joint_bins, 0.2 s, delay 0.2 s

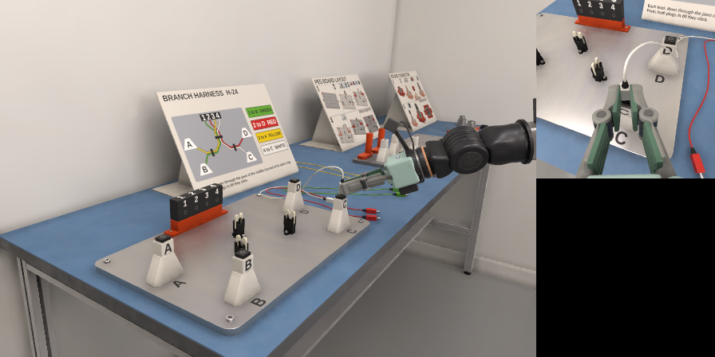R joints -26 78 28 75 -24 -14 -154, 738 312 108, 86 31 -41, 34 -94 0, 10. Torso joints 679. Base. Camera 391 1113 383, 54 -79 -29, -82 -57 2

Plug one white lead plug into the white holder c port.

128 130 127 127 132 126 124 0 128 128 128 128
